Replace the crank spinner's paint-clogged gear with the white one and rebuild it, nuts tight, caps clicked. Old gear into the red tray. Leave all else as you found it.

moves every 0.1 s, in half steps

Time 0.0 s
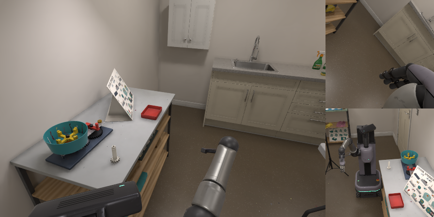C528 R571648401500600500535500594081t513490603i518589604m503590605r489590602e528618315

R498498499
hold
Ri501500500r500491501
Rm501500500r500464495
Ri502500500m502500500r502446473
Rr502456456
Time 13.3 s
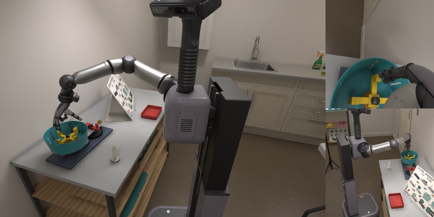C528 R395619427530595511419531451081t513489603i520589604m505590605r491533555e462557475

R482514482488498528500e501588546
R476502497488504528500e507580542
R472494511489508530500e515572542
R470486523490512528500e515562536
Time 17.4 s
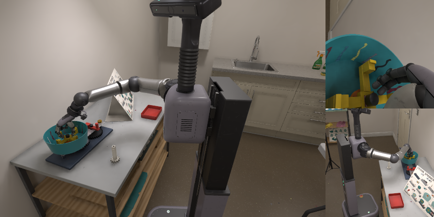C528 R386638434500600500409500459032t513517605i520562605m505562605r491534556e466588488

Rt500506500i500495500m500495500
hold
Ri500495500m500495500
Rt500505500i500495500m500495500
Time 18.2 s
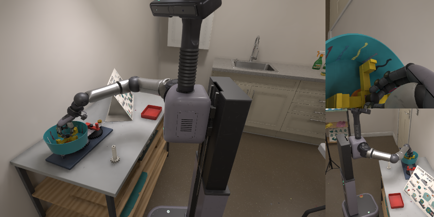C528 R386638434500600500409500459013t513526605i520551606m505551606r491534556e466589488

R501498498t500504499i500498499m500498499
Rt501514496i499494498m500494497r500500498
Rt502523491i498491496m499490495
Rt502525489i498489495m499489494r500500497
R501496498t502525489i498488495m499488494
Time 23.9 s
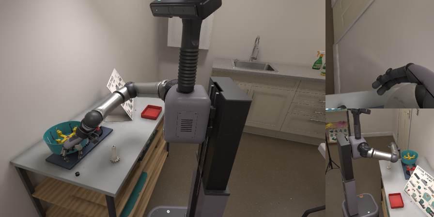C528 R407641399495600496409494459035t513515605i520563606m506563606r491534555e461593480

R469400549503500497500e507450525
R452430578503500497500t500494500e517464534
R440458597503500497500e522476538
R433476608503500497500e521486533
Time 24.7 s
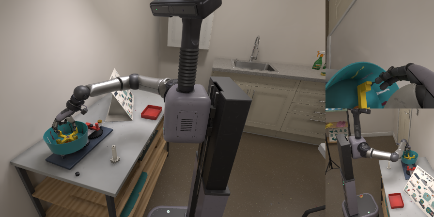C528 R390626426499600499409499459056t512505605i520574605m506573605r491534555e466585489

R475544543
R488534519
hold
hold
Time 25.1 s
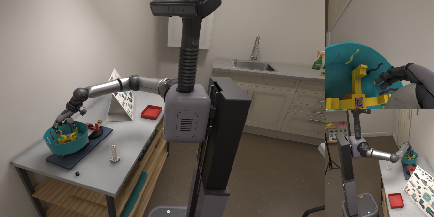C528 R385632434500600500409500459056t512505605i520574605m506573605r491534555e467586489

hold
hold
R503518497501500498500
R503536497
R503550497
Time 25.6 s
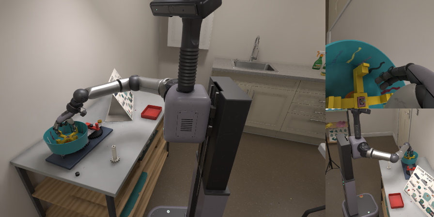C528 R386634434500600500409500459056t512505605i520574605m506573605r491534555e467587489

R501550498
R501534498
R502518499
hold
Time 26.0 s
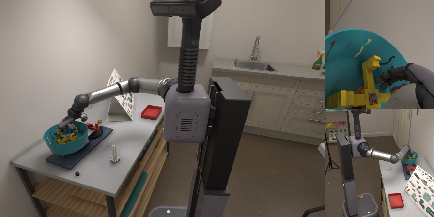C528 R385641434500600500409500459056t512505605i520574605m506573605r491534555e466589488

Rt500503500i500496500m500496500
Rm500495500
Rt500503500i500496500m500495500
Rt500503500i500495500m500495500
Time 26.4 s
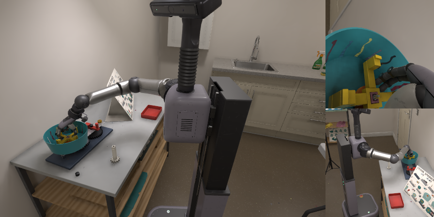C528 R386642434500600500409500459049t513508605i520570605m506569606r491534555e467589488

Rt500503500i500495500m500495500
Rt500503500i500495500m500494500
Rt500504500i500495500m500494500
Ri500494500m500499500
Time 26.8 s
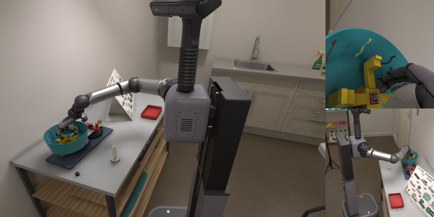C528 R386642434500600500409500459041t513511605i520565606m506564606r491534555e467589488

Rt500504500i500499500
Rt500505500i500501500
Rt500505500
Rt500502500
Rt500504499i500495499m500496499
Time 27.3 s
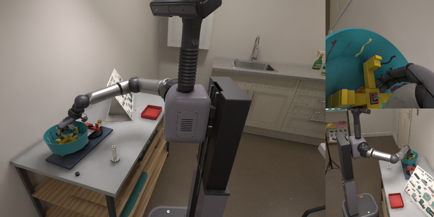C528 R386642434500600500409500459037t513515605i520565606m506565606r491534555e467589488

Rt501510498i499492499m499493498r500500498
Rt501514497i499490499m499491498
R501492498r500500497
R501484496t500509498i500494499m500494499e500502500
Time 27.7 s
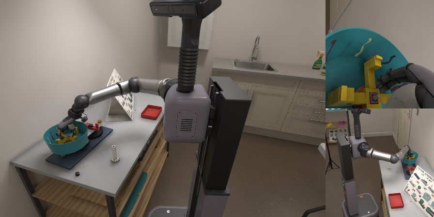C528 R385642434500600500409500459032t512518604i519563606m505562605r491534553e467589488

R503470497t501509498i500493498r500500498
R503456497t501508499i500494499r500500498
R503444497t502510499r500500498
R503442497t502509498r500500498
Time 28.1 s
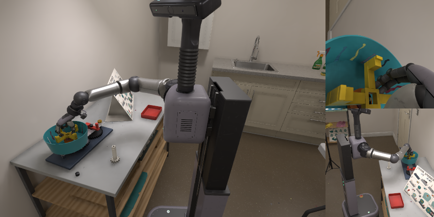C528 R386636434500600500409500459032t512517604i519562605m506561605r491534551e467588489

R502456499r500501498
R502476499t501510498r500501498
Rt500511498i500493499m499495498r500501498
Rt500513498
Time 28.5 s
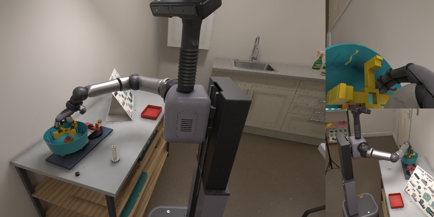C528 R386631434500600500409500459032t513517604i519562605m506561605r491535548e467585489

Rt500514497m499494498r500501499
Rt501514497r500501499
R518492489r500501499
R550484471i500493498e514500517
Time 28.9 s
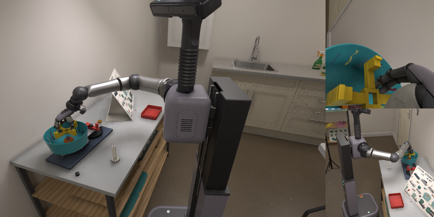C528 R386631434500600500409500459032t512517604i520562606m505561605r491536547e467585489

R585476452
R609470440
R622468434498500499500
R624468432e520490523
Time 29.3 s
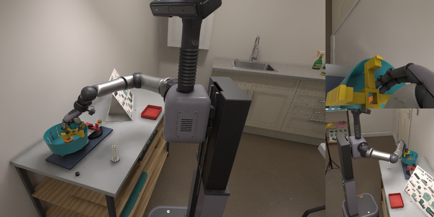C528 R401627425500600500409500459032t512517604i520562605m505561605r491536547e470584493

R619486435e511496512
R609518440e507512506
R584560454e504530501
R552598472499500498500e503544497
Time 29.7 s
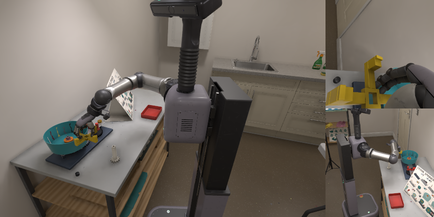C528 R419628416500600499409500459032t512517604i520562605m505561605r491536547e472585495

R525624486e506556495
R510638495t501509498i500495499m500496499e505560491
R505638497e505560489
R502634499t501511498i500494499e506562485
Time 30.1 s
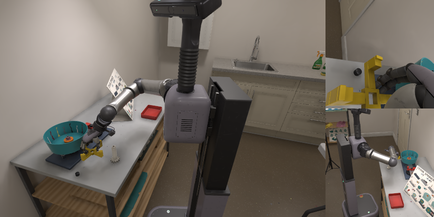C528 R422649414501600499409500459032t512517604i520562605m506561605r491536547e473594494

R502614499t501513497m499495498e504552485
R502588499t502514497i500493499m499494498
R502556499t501507499i500497500m500497499
Rt500499500i500499500m501500500
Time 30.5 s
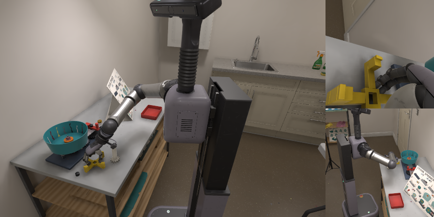C528 R422666414501600498409500459032t513517604i520562605m506561605r491536547e473602491

Rt500498500i500501500m500502500
Rt500497500i500503500m500503500
Rt500497500i500504500m500504500
Rt500492500i500508500m500509500r500499502
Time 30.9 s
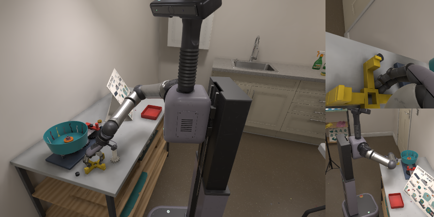C528 R422667414501600498409500459038t512514604i520565605m506564605r491536547e473602491

Rt500491500i500508500m500509500r500499504
Ri500507500m499507500r500499504
Rr500499505
Rr500499504
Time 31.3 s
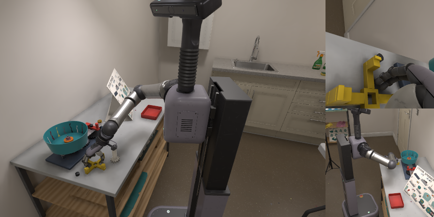C528 R422667414501600498409500459054t512506604i520573605m506573605r491535551e473602491

Rr500499504
hold
hold
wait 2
R501470498
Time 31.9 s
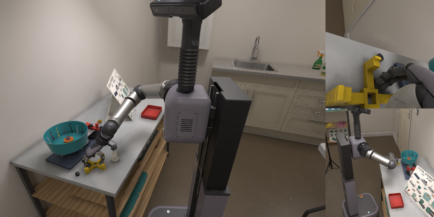C528 R422667414501600498409500459056t512505604i520574605m505573605r491534555e473602491

R501438498
R501402498
R501382498
R499372498e496446513
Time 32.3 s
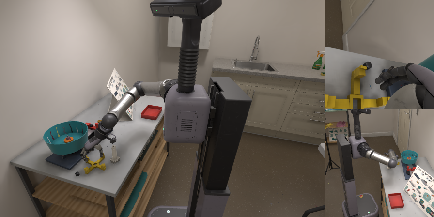C528 R422654415501600498409500459056t512505604i520574605m505573605r491534555e473596493

R496368501t500498500i500502500m500503500e497444512
R483372508e499450510
R466380517m500502500
R439406532502498501500
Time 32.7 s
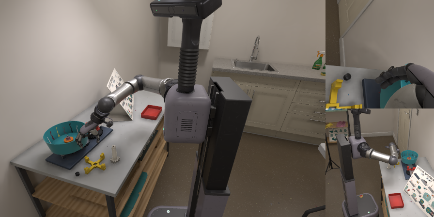C528 R420636415501600498409500459059t512503604i520575605m505576605r491534555e472587495

R414434544
R397468553
R388492557e486502485
R385510558
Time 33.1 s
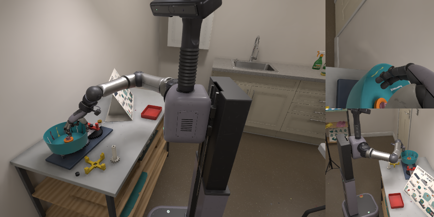C528 R404626424501600499409500458060t512503604i520575605m505576605r491534555e471583494

R388518557501500502500
R407530548
R431538536
R460532522
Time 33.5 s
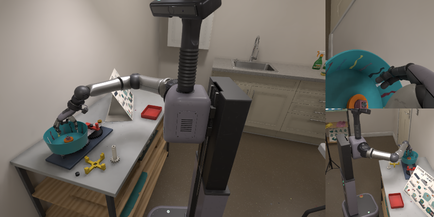C528 R388630432501600499409500458060t512503604i520575605m505576605r491534555e467585490

R483518509
hold
hold
hold
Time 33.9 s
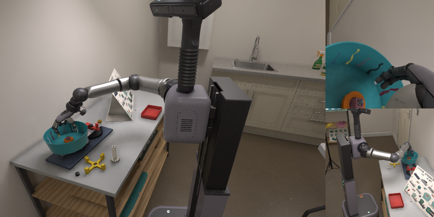C528 R385632434500600500409500458060t512503604i520575605m505576605r491534555e466586489

R503522497
R503546497e499524496
R503564497
R501564498
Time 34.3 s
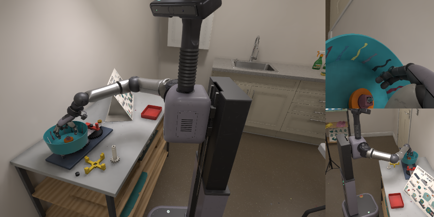C528 R385638434500600500409500458060t512503604i520575605m505576605r491534555e467589488

R501546498
hold
hold
Rt500506500i500496500m500496500
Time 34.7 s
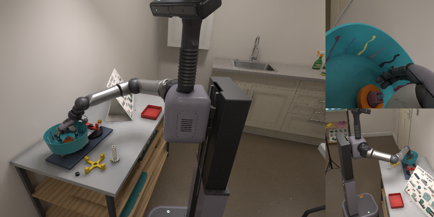C528 R385644434500600500409500458060t512503604i520575605m505576605r491534555e466591488

Ri500495500m500495500
Rt500506500i500495500m500495500
Rt500505500i500495500m500495500
Rt500505500i500495500m500495500
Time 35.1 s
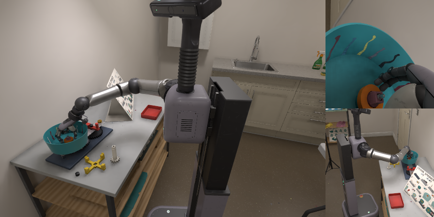C528 R385644434500600500409500458046t512510604i520569605m505569605r491534555e466591488

Rt500505500i500495500m500495500
Rt500504500i500495500m500495500
Rt500504500i500495500m500495500
Rt500499500i500499500m500495500
Rt500503500i500499500m500499500
Rt501508499i500498499m500499499r500500499
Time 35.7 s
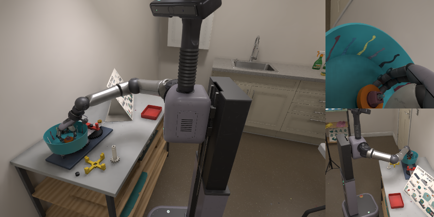C528 R385644434500600500409500458039t512512604i520564605m505563605r491534555e466591488

Rt501510499i500497499m500499499r500500497
Rt501507499
R502492499i499496500m500497499
R502482499r500500498
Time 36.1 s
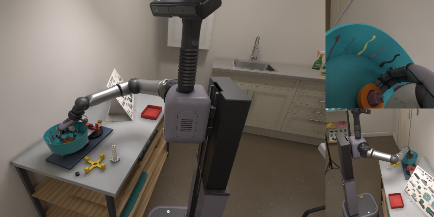C528 R385644434500600500409500458038t513514604i520565605m505565605r491534552e466591488

R502462499t500507499i499495499m500496499r500500498
R501444496i500495499r500500498
R501432496e499478504
R501430496t500508499i500496500r500501498
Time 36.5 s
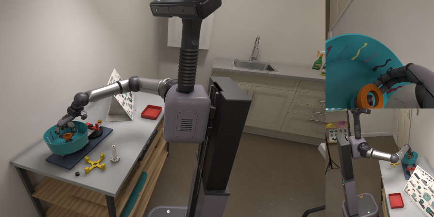C528 R385638434500600500409500458037t513514604i520564605m505564605r491534550e466588488

R503448497
hold
hold
R501496498m500497500r500501499
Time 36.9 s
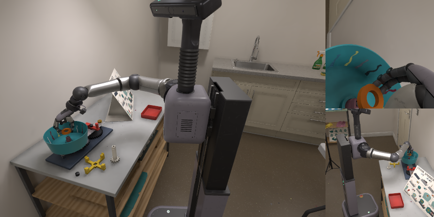C528 R386631434500600500409500458037t512514604i520564605m505564605r491535549e467586489

hold
hold
R536492506
R573484515
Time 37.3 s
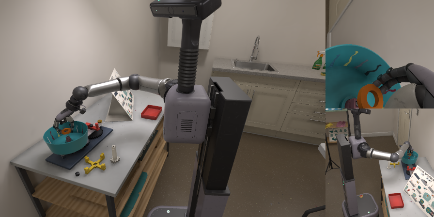C528 R386630434500600500409500458037t512514604i520564605m505564605r491536548e467585489

R609476526e567488570
R625472528t500509499i499495499m500496499r500501499e581488574
R633476531499502498500t501510499i499494499m500495499e591492573
R633488529t501511498
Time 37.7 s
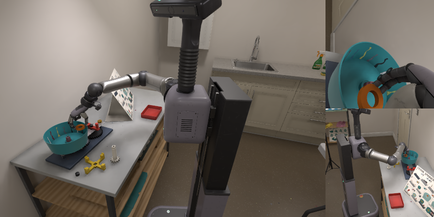C528 R405627439499600500409499458037t512514604i520564605m505564605r491536547e479583501

R627514529
R615546526
R590582520
R561608512499500496500t500509499m500496499
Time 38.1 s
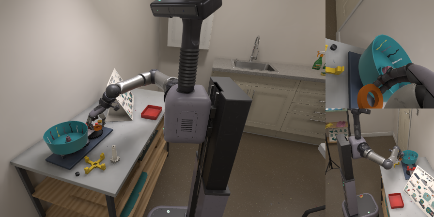C528 R422630443500600499409500459037t512515604i520564605m505564605r491536547e494584510

R534626506t500507499i500496499m500497499
R515632500
R504630499e487546488
R502620499t501508499
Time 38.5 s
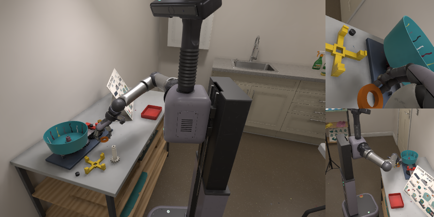C528 R427653444502600499409501459037t512514604i520564605m505564605r491536547e495589510

R502596499t501510499i499495500m500496499
R502568499t501508499i499496500m500497499
R502538499t500502500i500499500m500499500
Rt500499500i500501500m500501500
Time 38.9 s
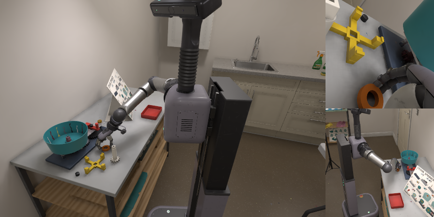C528 R428667444502600499409501459037t513514604i520564605m505564605r491536547e493594508

R501504498t500497500i500502500m500502500
Rt500497500i500503500m500504500
Rt500496500i500504500m500505500
Rt500491500i500509500m500510500r500499504
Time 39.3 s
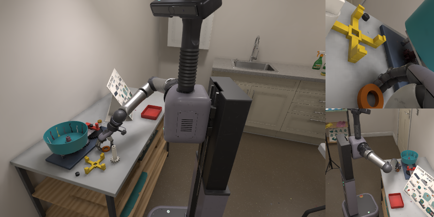C528 R428667444502600499409501459044t512511604i520567605m505567605r491536547e493594508

Rm500510500r500498505
Rm500509500r500498506
Rm500506500r500499505
Ri500501500m500504500
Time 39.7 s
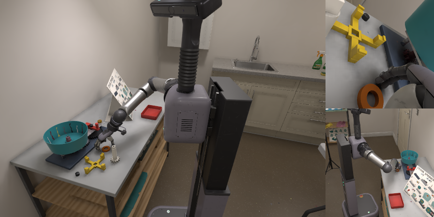C528 R428667444502600499409501459061t512503604i520575605m505578605r491534553e493594508

hold
Rm500501500
Rm500498500
Rm500497500
Rm500496500
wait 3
R500500500
hold
hold
R500468500
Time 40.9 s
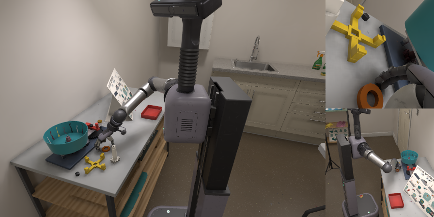C528 R428667444502600499409501459060t512503604i520575605m505576605r491534555e493594508

R501436498
R499400498
R499380496
R497368497
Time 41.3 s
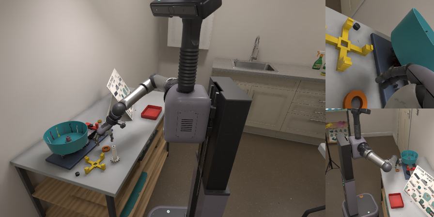C528 R427654444501600499409501459060t512503604i520575605m505576605r491534555e495589509

R493366496t500504500i500496500m500496500
R476372491500498500500t500505500i500498500m500498500e492470500
R452384486t500504500i500497500m500497500e468478489
R421412477t500504500i500498500m500498500e439486474
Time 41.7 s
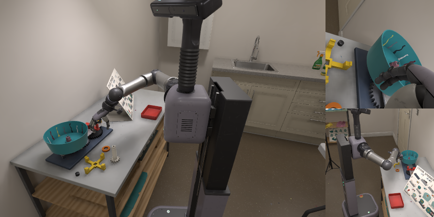C528 R424633444501600499409501459054t512507604i520573605m505573605r491534555e494584510

R398442472502500501500t500501500i500499500e420496460
R380476467
R375500465501500502500t500499500
R372514467
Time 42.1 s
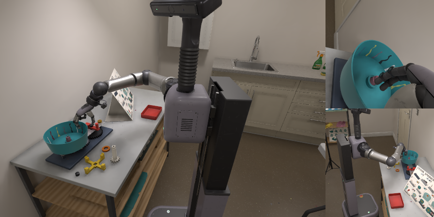C528 R406627439502600499409501458051t512508604i520572605m505571605r491534555e480583502

R376522468
R395534473
R421542479501500502500e452526444
R454536487e473524465
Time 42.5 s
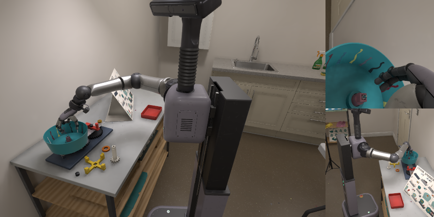C528 R388631434501600499409501458052t512507604i520572605m505571605r491534555e468585490

Re485514481
hold
hold
hold
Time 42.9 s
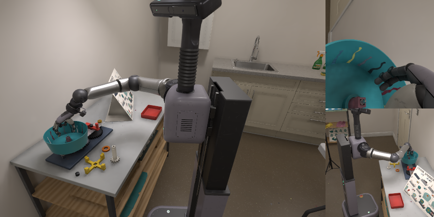C528 R385634434501600500409501458052t512507604i520572605m505571605r491534555e466587488

R502524499
R502550499501502502500
R502572499
R502574499
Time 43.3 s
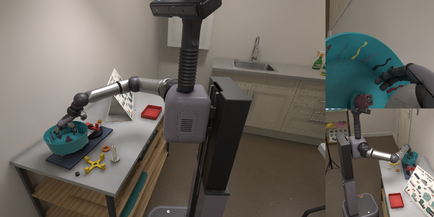C528 R385641434500600500409500459052t512507604i520572605m505571605r491534555e466589488

R502552499e500528494
Re499518496
hold
Rt500505500i500496500m500496500
